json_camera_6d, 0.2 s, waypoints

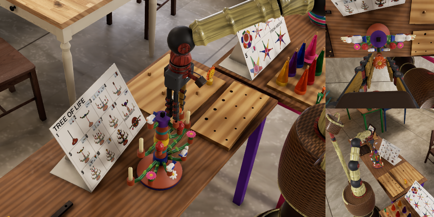R 46 3 1478, -3 71 70, 58 -56 59, 33. Base. Camera 1387, 4 -72 -69
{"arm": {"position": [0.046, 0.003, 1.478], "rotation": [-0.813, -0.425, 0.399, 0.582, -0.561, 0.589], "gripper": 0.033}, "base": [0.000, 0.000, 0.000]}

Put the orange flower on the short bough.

{"arm": {"position": [0.046, 0.005, 1.479], "rotation": [-0.813, -0.426, 0.397, 0.582, -0.560, 0.590], "gripper": 0.026}, "base": [0.000, 0.000, 0.000]}
